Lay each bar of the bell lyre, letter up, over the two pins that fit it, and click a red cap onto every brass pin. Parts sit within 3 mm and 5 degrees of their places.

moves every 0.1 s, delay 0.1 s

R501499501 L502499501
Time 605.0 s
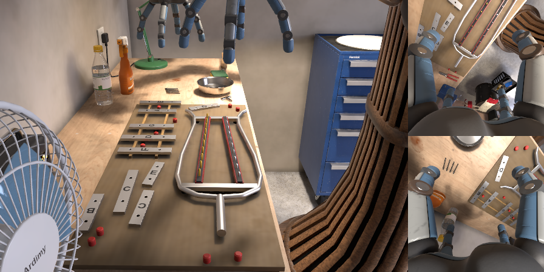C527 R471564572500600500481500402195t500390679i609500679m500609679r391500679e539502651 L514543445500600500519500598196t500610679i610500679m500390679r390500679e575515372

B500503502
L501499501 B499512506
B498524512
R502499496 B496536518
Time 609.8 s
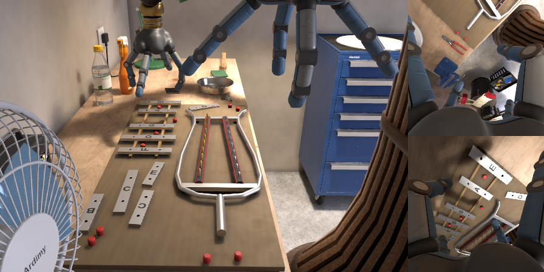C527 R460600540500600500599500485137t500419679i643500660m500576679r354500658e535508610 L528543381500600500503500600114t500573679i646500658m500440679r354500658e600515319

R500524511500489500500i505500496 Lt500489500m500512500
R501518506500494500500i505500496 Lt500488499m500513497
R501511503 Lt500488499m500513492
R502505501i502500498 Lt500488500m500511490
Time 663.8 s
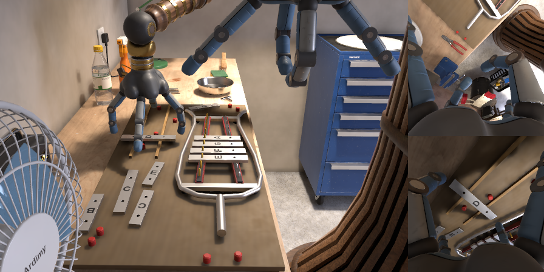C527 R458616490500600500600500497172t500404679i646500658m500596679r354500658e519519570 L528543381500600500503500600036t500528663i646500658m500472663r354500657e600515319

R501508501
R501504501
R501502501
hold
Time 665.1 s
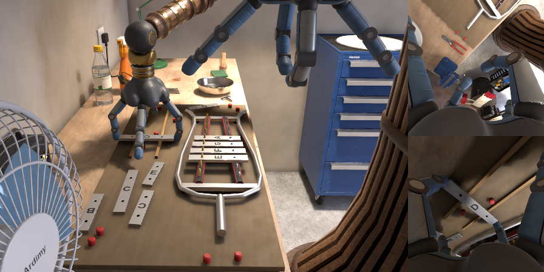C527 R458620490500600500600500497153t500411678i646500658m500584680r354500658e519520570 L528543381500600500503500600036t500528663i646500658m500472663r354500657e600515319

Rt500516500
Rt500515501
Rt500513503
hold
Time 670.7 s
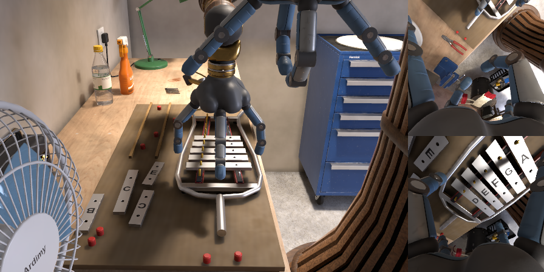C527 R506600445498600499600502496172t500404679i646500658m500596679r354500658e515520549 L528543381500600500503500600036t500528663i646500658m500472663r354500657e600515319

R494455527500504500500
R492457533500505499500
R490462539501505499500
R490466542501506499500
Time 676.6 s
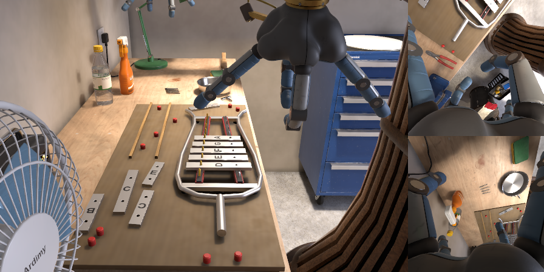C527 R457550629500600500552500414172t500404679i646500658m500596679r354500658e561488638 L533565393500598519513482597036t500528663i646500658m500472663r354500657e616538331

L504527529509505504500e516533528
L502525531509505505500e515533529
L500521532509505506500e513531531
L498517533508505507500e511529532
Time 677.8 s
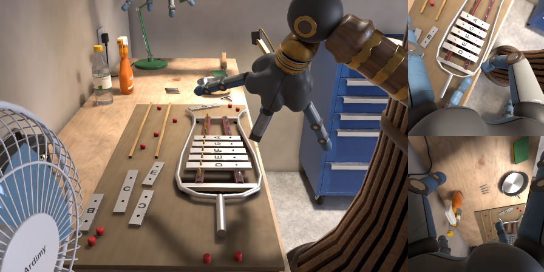C527 R457550629500600500552500414172t500404679i646500658m500596679r354500658e561488638 L527583433482585550540460582036t500528663i646500658m500472663r354500657e629569367

L497498509502501503500e498506511
L499499505501500502500e498504507
hold
hold
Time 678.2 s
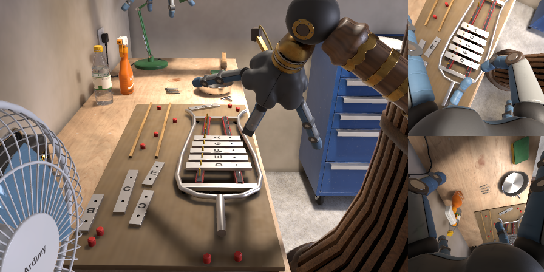C527 R457550629500600500552500414172t500404679i646500658m500596679r354500658e561488638 L525583437480583552543460581036t500528663i646500658m500472663r354500657e629571370

hold
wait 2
L501500497
hold
hold
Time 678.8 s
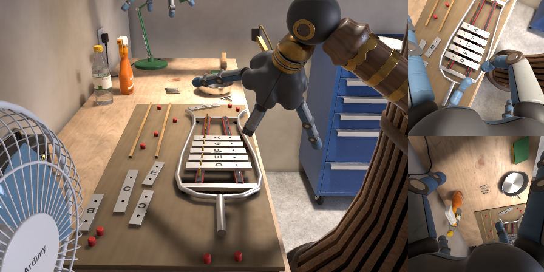C527 R457550629500600500552500414172t500404679i646500658m500596679r354500658e561488638 L525583436479583552543460581036t500528663i646500658m500472663r354500657e629571370

hold
hold
L502501500501501500500
L502501502
L502502504501501500500e498503507
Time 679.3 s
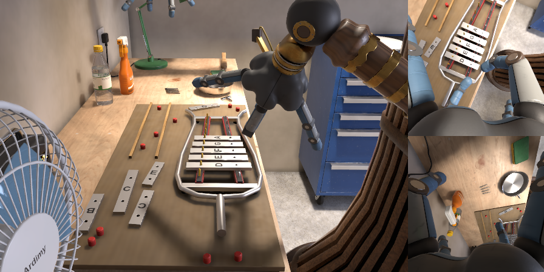C527 R457550629500600500552500414172t500404679i646500658m500596679r354500658e561488638 L526583437480582553544459580036t500528663i646500658m500472663r354500657e629571370

L503503508502501499500e498505510
L505504511502502499500e498506511
L505505514503503499500e498507513
L505505516503503499500e498507516
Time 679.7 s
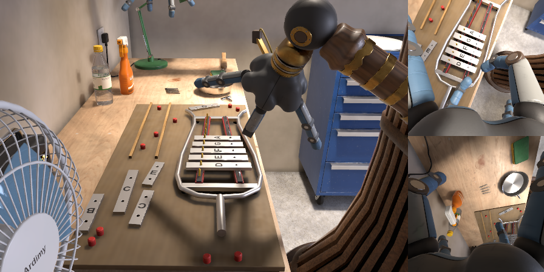C527 R457550629500600500552500414172t500404679i646500658m500596679r354500658e561488638 L527585442483581557546456577036t500528663i646500658m500472663r354500657e629573374

L505505518504503499500e498508518
L505505522504504499500e497509520
L505504525505505500500e496510522
L505503528505506500500e495510524
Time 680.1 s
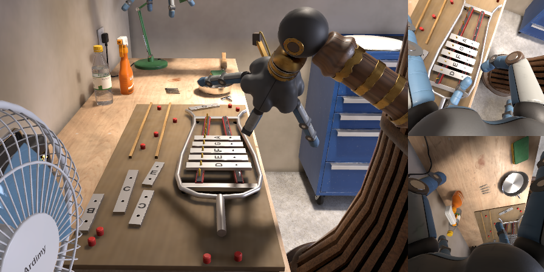C527 R457550629500600500552500414172t500404679i646500658m500596679r354500658e561488638 L529587452487577562549451572036t500528663i646500658m500472663r354500657e630576382

L505502530505506500500e494510526
L503500533506506500500e493509528
L502499535507507501500e491510529
L502497536506508502500e489510530
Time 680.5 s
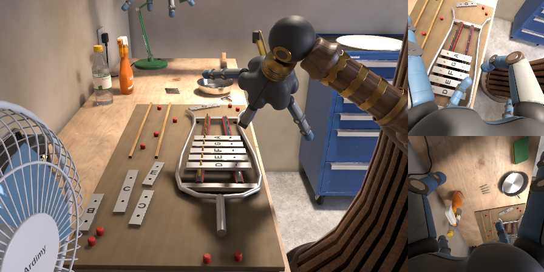C527 R457550629500600500552500414172t500404679i646500658m500596679r354500658e561488638 L531587467493571570556445562036t500528663i646500658m500472663r354500657e627580393

L501494537506508503500e487509531
L499490539507509504500e485507532
L498488540507509504500e482506532
L497486540506509505500e480505531
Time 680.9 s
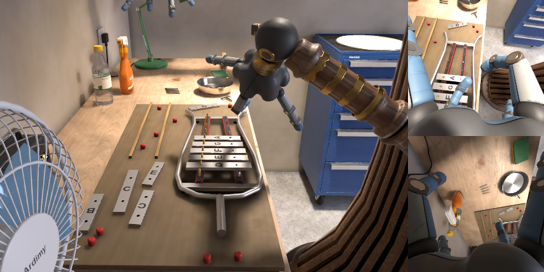C527 R457550629500600500552500414172t500404679i646500658m500596679r354500658e561488638 L530583485499564577566443548036t500528663i646500658m500472663r354500657e622583406

L495484539506510506500e477505530
L494482538505510507500e475503529
L493480537505510508500e473502528
L492479536505511509500e471500526
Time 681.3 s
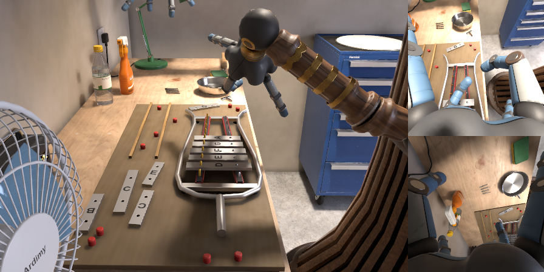C527 R457550629500600500552500414172t500404679i646500658m500596679r354500658e561488638 L528576503505558581578447533036t500528663i646500658m500472663r354500657e612585419

L492478533504511510500
L491477531503510510500
L491477529502511511500
L490478526501511512500e463494515
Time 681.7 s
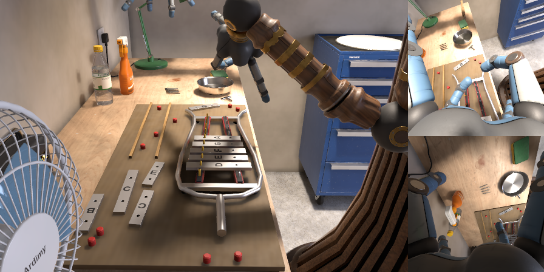C527 R457550629500600500552500414172t500404679i646500658m500596679r354500658e561488638 L524566517511556582590459516036t500528663i646500658m500472663r354500657e599583428

L490480522500511512500e462493509
L488480520499511514500e458491507
L487482518497511514500e458489505
L489487514496511513500e461488502
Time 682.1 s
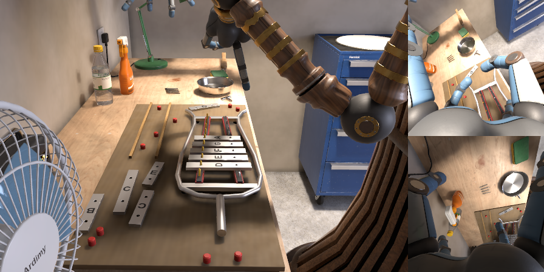C527 R457550629500600500552500414172t500404679i646500658m500596679r354500658e561488638 L519559527513560579597477501036t500528663i646500658m500472663r354500657e583580432

L489489509496510512500e463488499
L489492505495510511500e465487496
L489496502494510511500e466486493
L489499499493509511500e467486490
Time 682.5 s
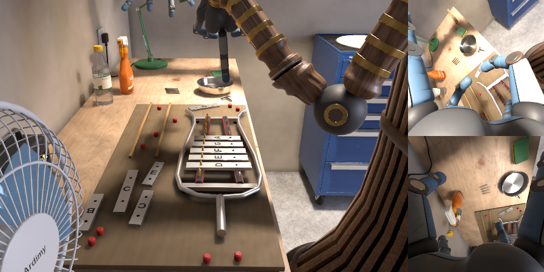C527 R457550629500600500552500414172t500404679i646500658m500596679r354500658e561488638 L513556530514568572599494487036t500528663i646500658m500472663r354500657e568574430

L488502496492509511500e468486488
L487505493492508510500e470485486
L487508489491508509500e472484484
L488510486490508508500e473484483
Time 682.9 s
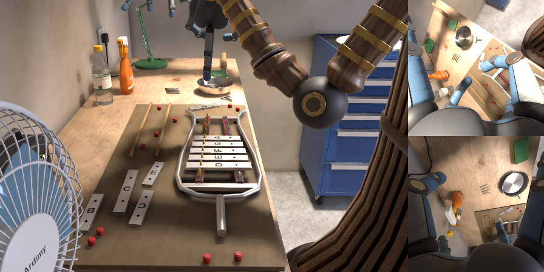C527 R457550629500600500552500414172t500404679i646500658m500596679r354500658e561488638 L507559527511579561596507474036t500528663i646500658m500472663r354500657e556569424

L488511484490507508500e475484482
L488512482490506507500e478484482
L488513480490506506500e480484482
L489514479490506505500e481485482
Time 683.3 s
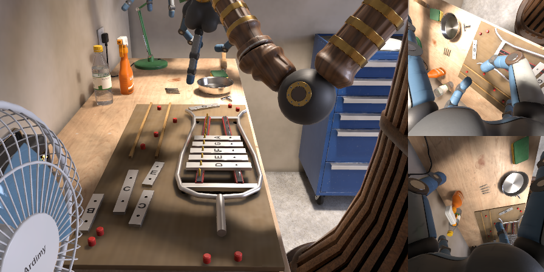C527 R457550629500600500552500414172t500404679i646500658m500596679r354500658e561488638 L501565519507588547592513462036t500528663i646500658m500472663r354500657e547562416

L489515478490505504500e483485482
L490514477491504504500e485486482
L491513477491504503500e487487483
L492513477492504502500e488487485
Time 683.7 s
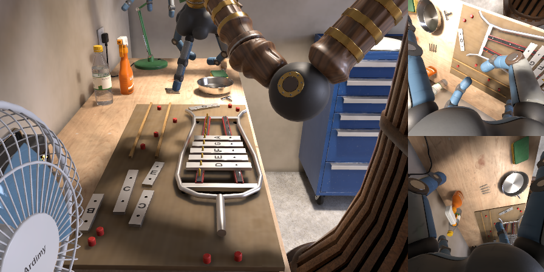C527 R457550629500600500552500414172t500404679i646500658m500596679r354500658e561488638 L496572509505594534588512454036t500528663i646500658m500472663r354500657e541557408

L493512478492503502500e490488486
L494511480493503502500e491489488
L495509482494502501500e492491490
L496507484495502501500e493492492
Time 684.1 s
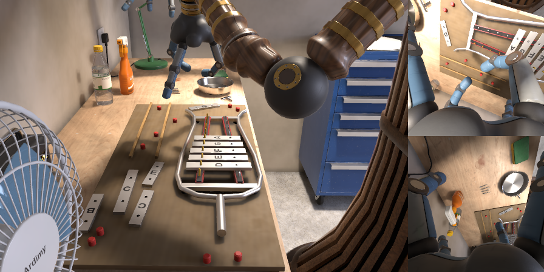C527 R457550629500600500552500414172t500404679i646500658m500596679r354500658e562488638 L493578501503597524586510449036t500528663i646500658m500472663r354500657e538553402

L497506487496502501500e495493494
L498504489497501501500e496494496
L500503492497500500500e496495497
L501501496
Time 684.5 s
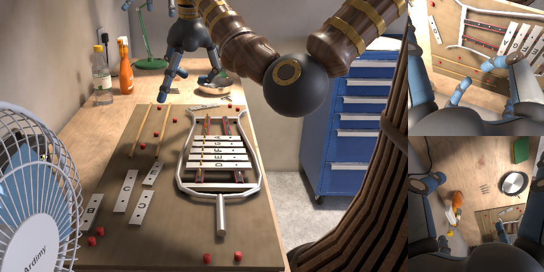C527 R457550629500600500552500414172t500404679i646500658m500596679r354500658e562488638 L491580496503598519585508447036t500528663i646500658m500472663r354500657e537551399

hold
L501499499
hold
hold
L502499505500501501500e493494502
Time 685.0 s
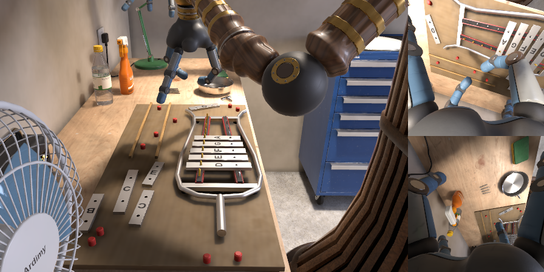C527 R457550629500600500552500414172t500404679i646500658m500596679r354500658e562488638 L491580496503598518585507447036t500528663i646500658m500472663r354500657e537551399

L503499512499503501500e486488504
L505502521498504500500e478478507
L505505529498506500500e473472511
L507509537497507501500e475476523
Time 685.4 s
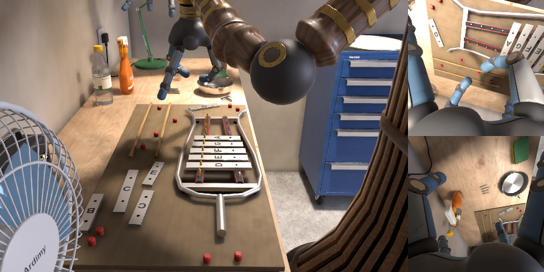C527 R457550629500600500552500414172t500404679i646500658m500596679r354500658e562488638 L493582505503599515581506442036t500528663i646500658m500472663r354500657e529543402

L508512543497509501500e480485536
L509514547497510501500e485489544
L509516548497509502500e488489548
L509518549497509502500e491489549
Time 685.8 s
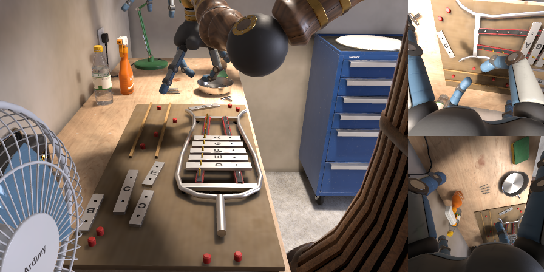C527 R457550629500600500552500414172t500404679i646500658m500596679r354500658e562488638 L496588525504600509573503431036t500528663i646500658m500472663r354500657e522537419

L509520548497510502500e495490550
L509522546497509503500e499491550
L508524544498508503500e502492549
L508526538498508502500e505494545
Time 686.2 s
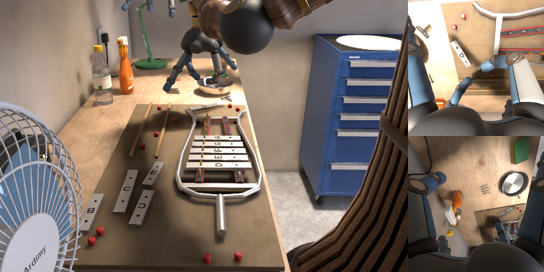C527 R457550629500600500552500414172t500404679i646500658m500596679r354500658e562488638 L499598545502600503563501422036t500528663i646500658m500472663r354500657e521532441

L507526532499507502500
L505524523500505502500e511504530
L504521514500503502500e511506522
L503517506
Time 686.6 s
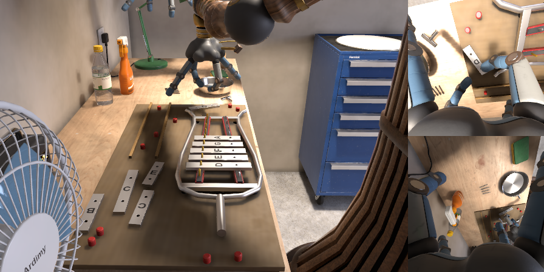C527 R457550629500600500552500414172t500404679i646500658m500596679r354500658e561488638 L501609557501600500556500417036t500528663i646500658m500472663r354500657e525533454

L502512501
L500506499
hold
hold
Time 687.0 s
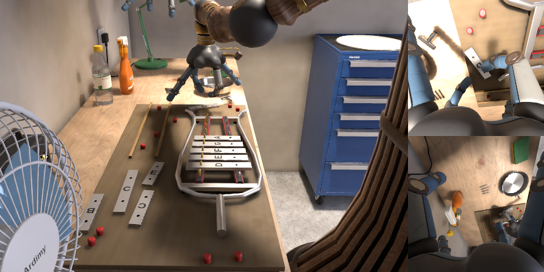C527 R457550629500600500552500414172t500404679i646500658m500596679r354500658e561488638 L501612557500600501556500417036t500528663i646500658m500472663r354500657e526534455

hold
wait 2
L501498499
hold
hold
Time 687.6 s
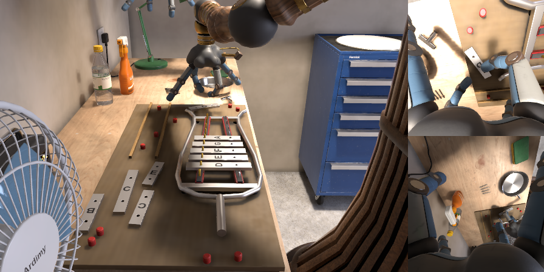C527 R457550629500600500552500414172t500404679i646500658m500596679r354500658e561488638 L501612557500600501556501417036t500528663i646500658m500472663r354500657e526534455

hold
Rt500507500m500494500 L502503497
Rt500512500m500488500 L502507496499500500500
Rt500511500m500488500 L502512496
Rt500507500m500488500 L502514496
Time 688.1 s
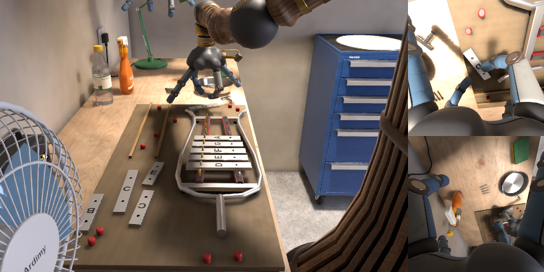C527 R457550629500600500552500414151t500415679i646500658m500586679r354500658e561488638 L502615557500600500556500417036t500528663i646500658m500472663r354500657e527535455

Rm500488500 L502516497
Rt500504500m500488500 L501515498
Rt500506500m500488500 L502511498
Rt500508500m500488500 L501507498
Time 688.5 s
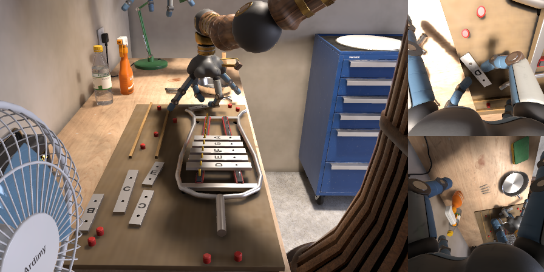C527 R457550629500600500552500414131t500421679i646500658m500571679r354500658e561488638 L502622556500600499556499417036t500528663i646500658m500472663r354500657e529538456

Rt500509500m500488500 L501505499
Rt500508500m500488500
Rt500510500m500488500 L502500499
Rt500512500m500488500
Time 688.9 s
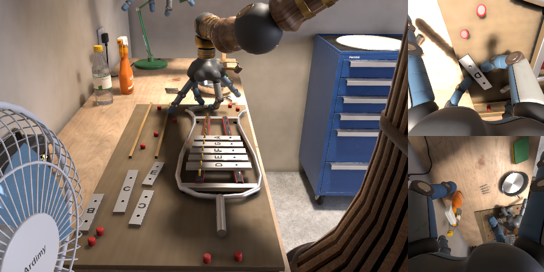C527 R457550629500600500552500414105t500432679i646500658m500557679r354500658e561488638 L502624556500600500556500417036t500528663i646500658m500472663r354500657e529538456

Rt500512500m500488500
Rt500512500m500488500 L501499499
Rt500512500m500488500
Rt500512500m500488500
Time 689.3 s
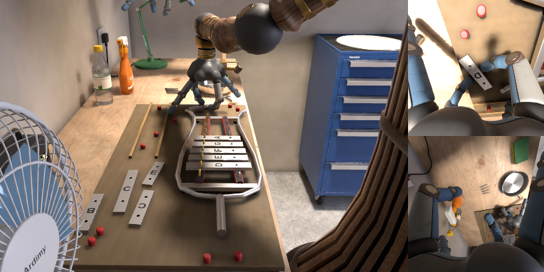C527 R457550629500600500552500414074t500448679i646500658m500542679r354500658e561488638 L502624556500600500556500417036t500528663i646500658m500472663r354500657e529538456

Rt500512500m500488500
R502499498t500512500m500488500
Rt500512500m500487500
Rt500512500m500494500
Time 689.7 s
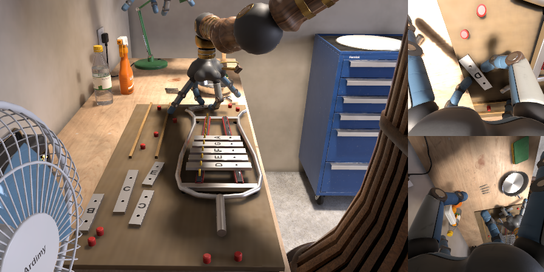C527 R457550629500600500552500414043t500464679i646500658m500527679r354500658e562488638 L502624556500600500556500417036t500528663i646500658m500472663r354500657e529538456

Rt500513500m500494500
Rt500503499m500494498
Rt500511494i495500504m500479490r502500502
Rt500505500i500500499m500499500r500500499 Lt500495500m500504500
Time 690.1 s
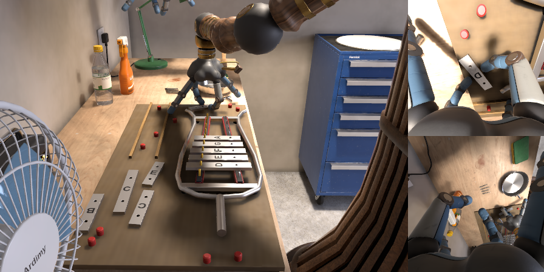C527 R457550629500600500552500414021t500476677i645500659m500516676r355500658e562488638 L502624556500600500556500417036t500528663i646500658m500472663r354500657e529538456

Rt500509497i498500502m500491495r501500501 Lm500505500
Rt500495503i503500498m500509505r498500498 Lt500495500m500505500
Rt500498502m500507503r496500496 Lt500495500m500505500
Lt500495500m500505500
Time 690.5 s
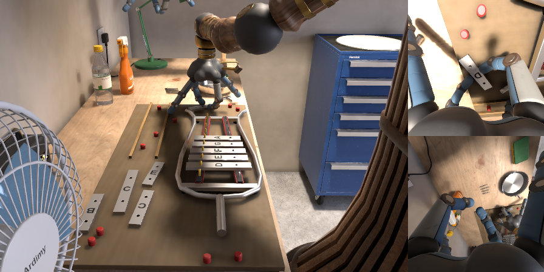C527 R457550629500600500552500414020t500478678i646500658m500518678r357500660e562488638 L502624556500600500556500417024t500521663i646500658m500478663r354500657e529538456

Rr496500496 Lt500495500m500505500
Rr497500497 Lt500498499m500503498
Lt500492493i497500503m500513490r505500504
Lt500486488i493500506m501522482r507500506
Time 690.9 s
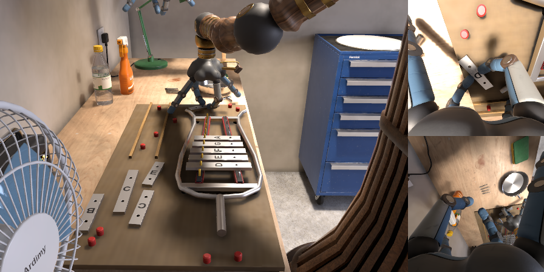C527 R457550629500600500552500414022t500479679i646500658m500521679r358500661e562488638 L502624556500600500556500417020t500519663i645500658m500480663r355500658e529538456

Rr497500497 Lt500483486i493500506m501526478r508500506
Li492500506m501525480r508500506
Rr497500497 L501497499i492500506m501526479r508500506
Rr497500497 L501494499i492500506r508500505
